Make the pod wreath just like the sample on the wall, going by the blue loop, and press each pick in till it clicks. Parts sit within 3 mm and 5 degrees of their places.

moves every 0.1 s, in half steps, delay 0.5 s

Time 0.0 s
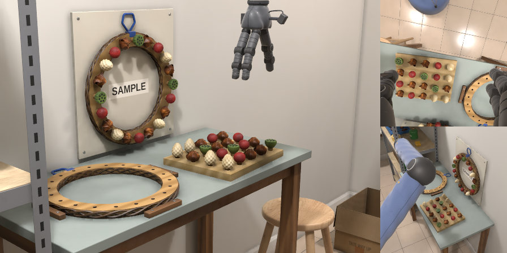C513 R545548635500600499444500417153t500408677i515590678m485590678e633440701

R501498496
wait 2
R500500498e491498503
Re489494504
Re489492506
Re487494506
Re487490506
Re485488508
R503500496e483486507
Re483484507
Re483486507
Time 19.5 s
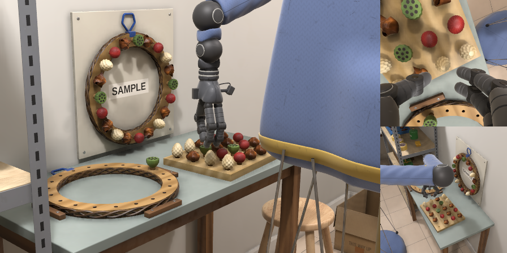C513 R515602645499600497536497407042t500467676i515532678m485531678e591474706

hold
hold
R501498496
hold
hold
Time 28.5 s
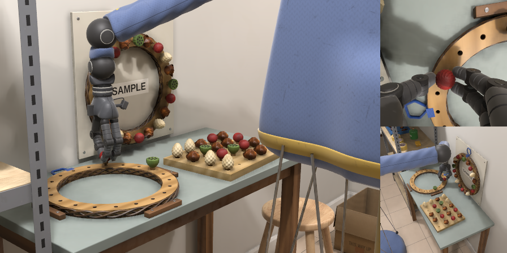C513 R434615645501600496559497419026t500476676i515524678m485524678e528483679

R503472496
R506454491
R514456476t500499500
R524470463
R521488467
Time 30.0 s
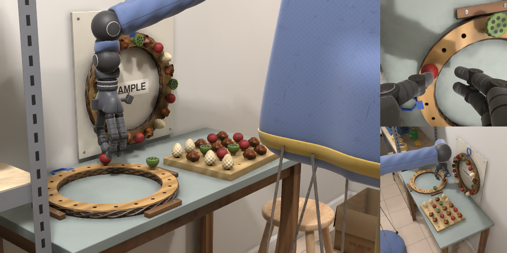C513 R439609639500600497559498419034t500471676i515528678m485528678e531480681

R594472495498506500500
R620488495500510498500e583494552
R631496495500512498500e589496551
R637498494500512498500e595502550
R637500494498514498500e596506544
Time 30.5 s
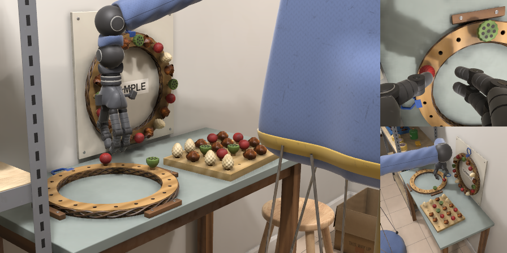C513 R443604638500600497558497419036t500470677i515529678m485528678e533477682

R637500494499514496500
R639500494499514496500
R636498496500514498500
R634498495500512498500e603502529
R621500493501510496500
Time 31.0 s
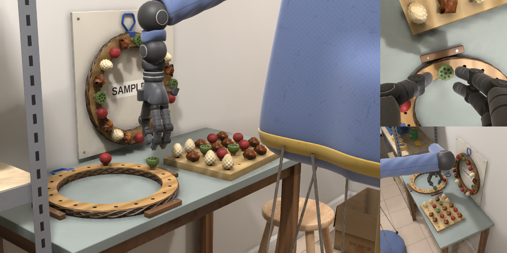C513 R475602637499600497550498414037t500470677i515529678m485528678e556475695

R602500494499508496500
R576508494498506498500
R555512497
R529508497
R509502497
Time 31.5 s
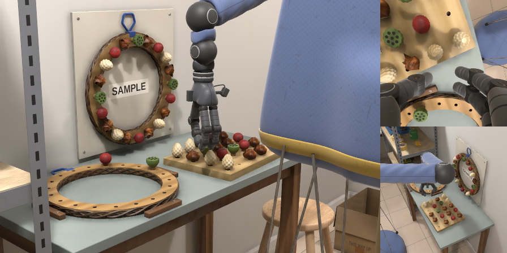C513 R511602637500600497539498408037t500470677i515529678m485528678e583476705

R501498496
hold
hold
hold
R500514498
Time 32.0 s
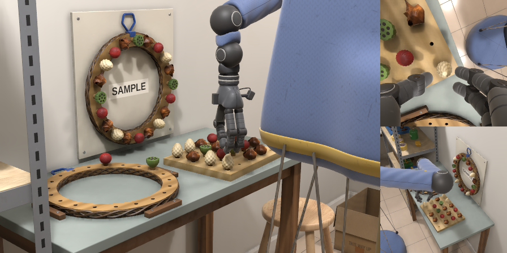C513 R526604636500600497536497407037t500470677i515529678m485528678e598479708

R501532496
R501546496
R500546498
R500536498
R500522498502500500500
R498508498
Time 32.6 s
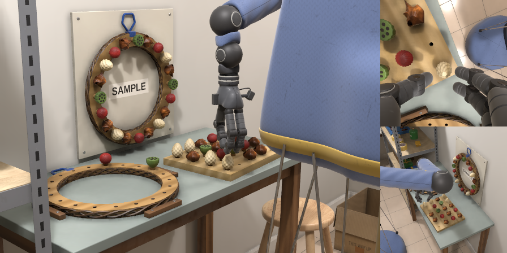C513 R526605636501600497536497407037t500470677i515529678m485528678e597479708

hold
R501498496
hold
hold
hold
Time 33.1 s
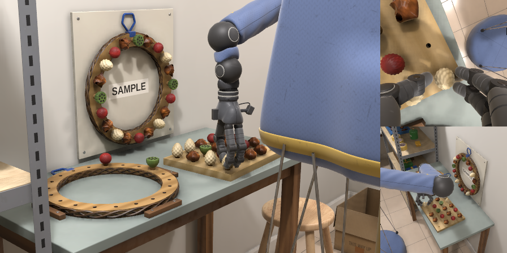C513 R526616636501600497536497407037t500470677i515529678m485528678e596487708

Rt500506500i500495500m500495500
hold
Rt500506500i500495500m500495500
Rt500501500i500495500m500495500
Rt500503499i500498499m500498499
Rt500506498i500497499m500497499
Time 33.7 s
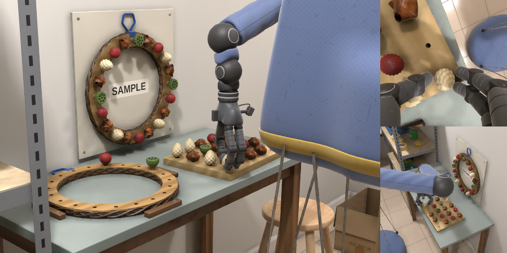C513 R526616636501600497536497407037t500470677i515529678m485528678e595487708

Rt500509497i500496498m500495498
Rt500509497i500495498
Ri500494498m500493498
hold
hold
R500490498t500512496i500491498m500490497
